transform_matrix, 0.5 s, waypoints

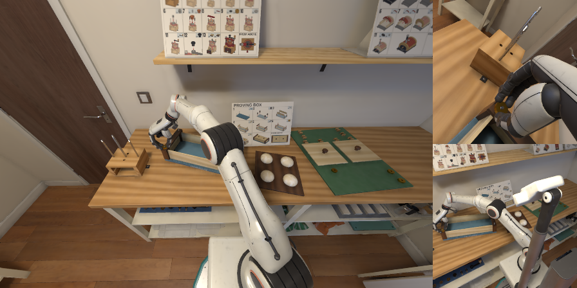R 637 470 1007, -1 -1 -100, -7 100 -1, 17, tips 19 46 176, 34 83 177, 8 86 177, -14 58 86, -30 57 77. Base. Head 0 44. Camera 24 158 1615, 72 0 -70, 0 -100 0
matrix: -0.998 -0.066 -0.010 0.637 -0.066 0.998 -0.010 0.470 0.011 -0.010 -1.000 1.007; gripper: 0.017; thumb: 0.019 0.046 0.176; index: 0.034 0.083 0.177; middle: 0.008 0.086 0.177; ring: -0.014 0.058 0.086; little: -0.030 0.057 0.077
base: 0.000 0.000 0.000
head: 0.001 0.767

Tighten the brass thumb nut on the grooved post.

matrix: -0.898 0.440 -0.002 0.637 0.440 0.898 -0.001 0.472 0.002 -0.001 -1.000 1.006; gripper: 0.000; thumb: 0.028 0.079 0.164; index: 0.031 0.070 0.172; middle: 0.008 0.070 0.171; ring: -0.015 0.059 0.080; little: -0.030 0.059 0.072
